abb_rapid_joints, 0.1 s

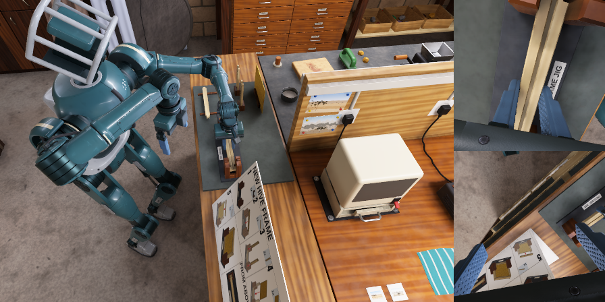R joints 132 26 -99 95 -52 98 -112, 388 -80 334, 0 0 -100, 0 100 0, 110. L joints 77 34 -77 95 -101 97 -3, 484 142 66, 0 1 -100, -88 -47 -1, 24. Torso joints 404. Base. Camera 745 -588 1045, -21 57 -79, 94 35 0
T_ROB_R: MoveAbsJ [132.3,26.4,-98.6,94.9,-51.5,97.6,-111.8], vmax, fine, tool0;
T_ROB_R: g_MoveTo 110.0;
T_ROB_L: MoveAbsJ [77.1,34.1,-77.0,94.9,-100.5,96.6,-3.2], vmax, fine, tool0;
T_ROB_L: g_MoveTo 24.3;
Set_torso [404.5];
Set_base [0.0,0.0,0.0];

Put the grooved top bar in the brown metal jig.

T_ROB_L: MoveAbsJ [75.3,34.2,-78.0,94.5,-102.2,94.6,-3.5], vmax, fine, tool0;
T_ROB_L: g_MoveTo 0.0;
Set_base [-0.3,0.0,0.0];
